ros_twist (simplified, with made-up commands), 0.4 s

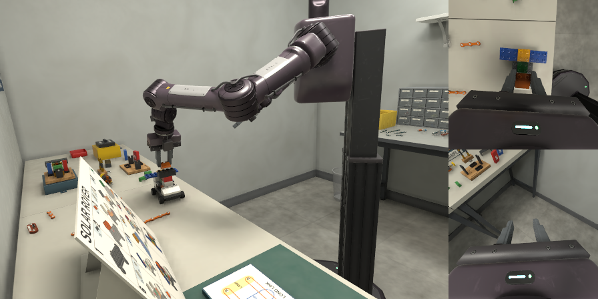R 457 -388 968, 77 0 -64, 0 -100 0, 42. L 607 219 938, 24 -26 -94, -73 -69 0, 30. Base. Camera 126 1140 1233, 25 -94 -25, -97 -24 -6

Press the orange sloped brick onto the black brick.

right_twist: {linear: {x: 0.000, y: 0.001, z: 0.000}, angular: {x: 0.00, y: 0.00, z: 0.00}}
right_gripper: {position: 0.042}
left_twist: {linear: {x: -0.002, y: 0.003, z: -0.009}, angular: {x: 0.00, y: 0.00, z: 0.00}}
left_gripper: {position: 0.000}
cmd_vel: {linear: {x: 0.000, y: 0.000}, angular: {z: 0.000}}
